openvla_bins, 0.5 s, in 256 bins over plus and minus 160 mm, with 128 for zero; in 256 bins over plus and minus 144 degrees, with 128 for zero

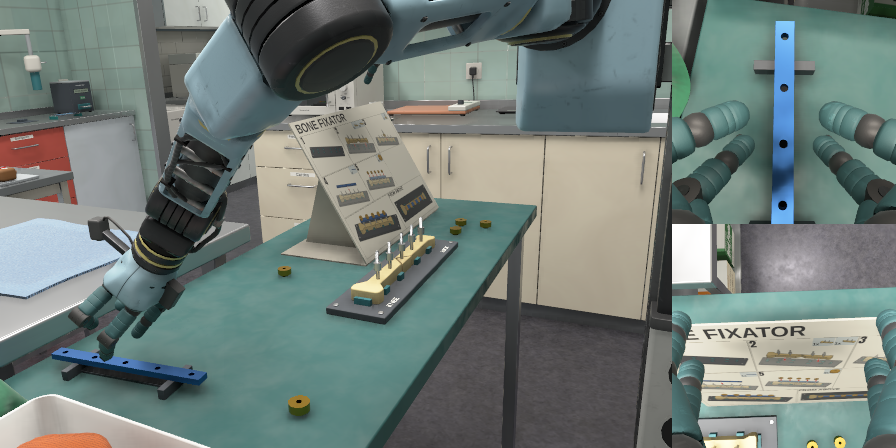R 24 -307 1191, -45 73 52, 50 -28 82, 112, tips 19 -66 131, 19 66 131, -19 66 131, -19 -66 131. L -282 135 728, -54 72 44, 35 -29 89, 36, tips 19 26 110, 19 -26 110, -19 -29 131, -19 29 131. Base. Camera 1239, -5 -96 -29

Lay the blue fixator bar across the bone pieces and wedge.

128 128 128 128 128 128 255 128 128 128 128 128 128 128 128 128 128 128 128 128 150 135 128 128 128 82 128 128 128 128 128 128 128 128 128 128 128 128 128 128 128
